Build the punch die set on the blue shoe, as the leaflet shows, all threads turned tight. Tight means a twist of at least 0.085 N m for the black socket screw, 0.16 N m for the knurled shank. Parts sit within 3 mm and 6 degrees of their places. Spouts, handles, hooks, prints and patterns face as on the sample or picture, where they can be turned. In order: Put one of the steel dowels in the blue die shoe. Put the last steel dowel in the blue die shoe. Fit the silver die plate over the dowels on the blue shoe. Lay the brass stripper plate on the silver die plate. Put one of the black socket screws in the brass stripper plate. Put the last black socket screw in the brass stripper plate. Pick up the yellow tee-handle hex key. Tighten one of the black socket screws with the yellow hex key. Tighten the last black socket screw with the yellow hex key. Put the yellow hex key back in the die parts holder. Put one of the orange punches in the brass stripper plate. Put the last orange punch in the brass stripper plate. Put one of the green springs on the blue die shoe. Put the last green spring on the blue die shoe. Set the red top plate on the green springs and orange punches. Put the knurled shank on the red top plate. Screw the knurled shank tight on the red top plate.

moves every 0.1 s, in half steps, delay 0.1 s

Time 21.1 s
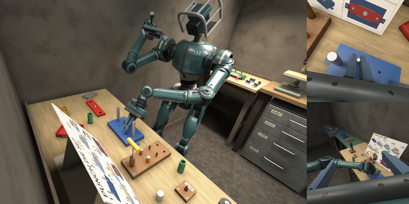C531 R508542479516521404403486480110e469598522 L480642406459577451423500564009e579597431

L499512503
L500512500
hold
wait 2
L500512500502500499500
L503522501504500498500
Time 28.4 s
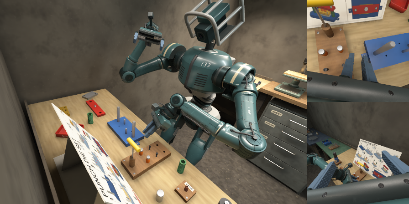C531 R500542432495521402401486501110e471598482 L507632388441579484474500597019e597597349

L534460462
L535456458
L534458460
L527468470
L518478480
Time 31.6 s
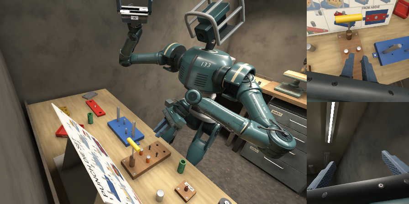C531 R484497424505428431401503489110e463585517 L516620376441579484474500597019e611589344

R504626442556484531500e507482549
R481650447566490523500e509480548
R457668457575500515500e510480552
R436676476578508507500e512480545
R417678497578518501500e513482542
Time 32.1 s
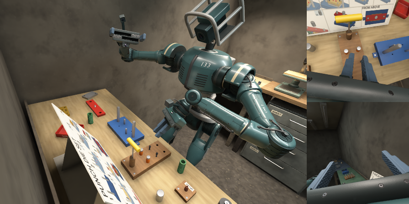C531 R480535411524480405403493477110e466581530 L516620376441579484474500597019e611589344

R402676519576526497500e514484544
R396664540573532494500e513484538
R394650558568538492500e513488531
R398632574560542493500
R406614582553542493500
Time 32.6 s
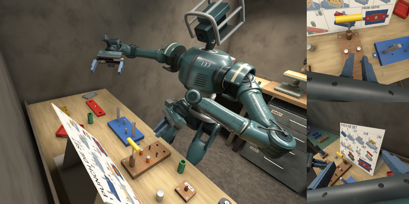C531 R451582423495548412401505508110e470576542 L516620376441579484474500597019e611589344

R417594583546540492500
R429576579538536493500
R443558571531532496500
R458544560523526499500
R471528544517520500500
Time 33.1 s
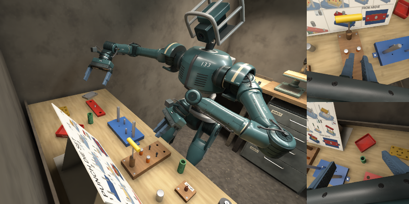C531 R433602443474573437409502540110e473575547 L516620376441579484474500597019e611589344

R483516526511512500500
R491506510
R499502503
hold
hold
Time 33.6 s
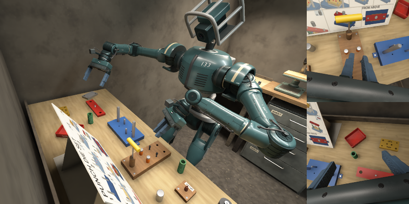C531 R431604446470576443411500545110e473575548 L516620376441579484474500597019e611589344

R495506509500508500500
R488514518499516498500
R482524531499526498500
R479530539502532499500
R474532543502536499500
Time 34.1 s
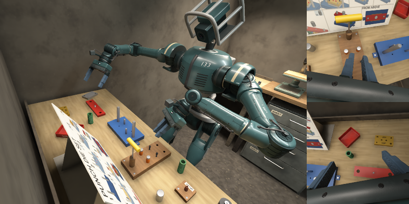C531 R428608451463577447418500558110e474575550 L516620376441579484474500597019e611589344

R474532543499536498500
R475534545499536498500
R476534547502536499500
R476534547502536499500
R476532547500538500500
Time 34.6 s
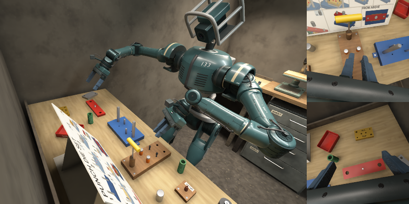C531 R421616463449577463442501581110e477575554 L516620376441579484474500597019e611589344

R476532547500538500500
R478534546501536497500
R478534546501536497500
R478534546502536499500
R478534548502538499500
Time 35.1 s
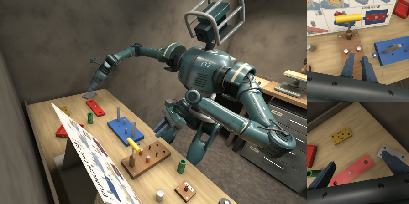C531 R414626477439578484476501597110e478576554 L516620376441579484474500597019e611589344

R478532548499538498500
R480532547499536498500
R480534547502536499500
R480534545502536499500
R480534545500536500500e490502487
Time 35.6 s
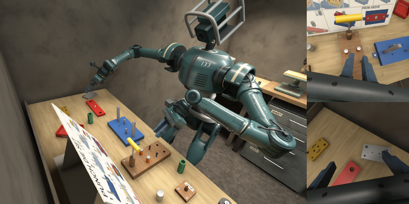C531 R409634488438579504506500600110e477578553 L516620376441579484474501597019e611589344

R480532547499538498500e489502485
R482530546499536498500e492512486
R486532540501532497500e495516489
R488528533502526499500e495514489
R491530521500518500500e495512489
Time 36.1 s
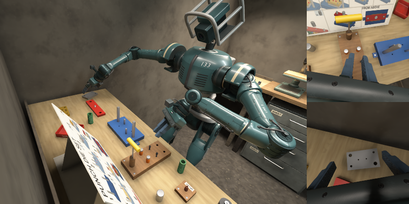C531 R405643500444579523538500593110e475581550 L516620376441579484474501597019e611589344

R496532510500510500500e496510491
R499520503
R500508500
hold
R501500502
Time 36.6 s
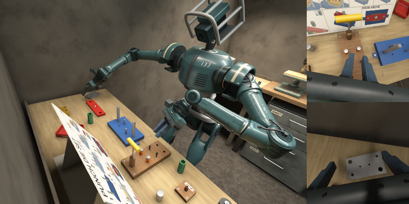C531 R404648502445579527544500590110e474583547 L516620376441579484474500597019e611589344

hold
hold
R517490506
R539478512
R560478521
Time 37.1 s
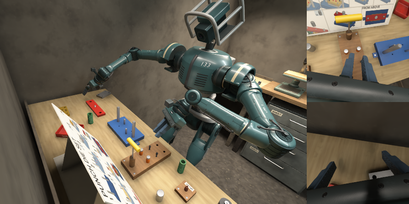C531 R408646503445579527543500590110e476581551 L516620376441579484474500597019e611589344

R568486524502498499500
R548510517
R523530508500500500500
R505526502
hold
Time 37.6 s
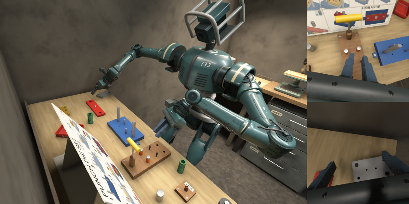C531 R418648507445579526543499590110e480578556 L516620376441579484474500597019e611589344

hold
hold
R512490504
R525480509
R538480515500502500500
R543492515
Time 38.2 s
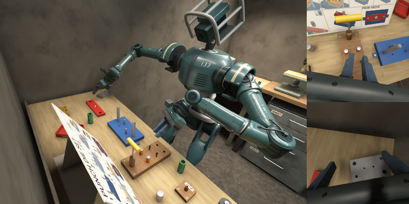C531 R421646508445579527543499590110e481577558 L516620376441579484474500597019e611589344

R529512512502502499500
R511524506
R503520501
hold
R500500500
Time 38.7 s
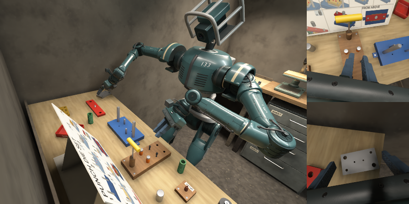C531 R427648510446579528544499590110e483575560 L516620376441579484474500597019e611589344

hold
R500502500
R500514500
R500526500
R499530498498500501500
R501528497
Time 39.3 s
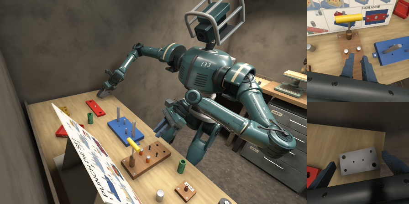C531 R427651510446579528544499590110e482576559 L516620376441579484474500597019e611589344

R500518500
hold
R500500500
hold
R500500500500500500460
R500500500500500500460
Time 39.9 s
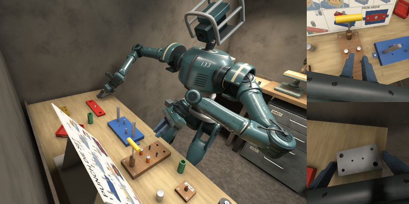C531 R427655510445579527544500590110e481578559 L516620376441579484474500597019e611589344

R500500500500500500460
R500500500500500500460
R500500500500500500490
R500500500500500500490
R500500500500500500490
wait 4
R503480497
R507464491500496500500
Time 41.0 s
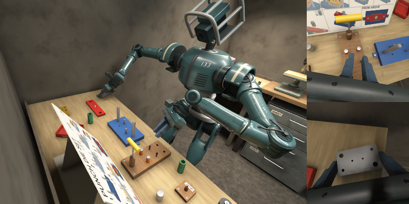C531 R427655510445579527544500590096e481578559 L516620376441579484474500597019e611589344

R515454472501490502500
R529456454501484502500 L502500499
R540458434501476502500
R548456422501472502500
R554456415500470500500
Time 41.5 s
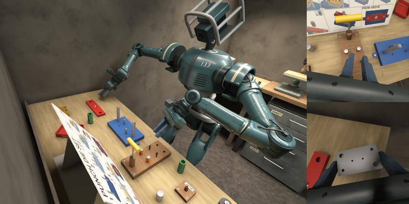C531 R433645501443579521533499594096e482577559 L516620376441579484474501597019e611589344

R554456415500468500500
R554456415500468500500e477510470
R554456415498468501500
R554456415498468501500
R556458415500470500500
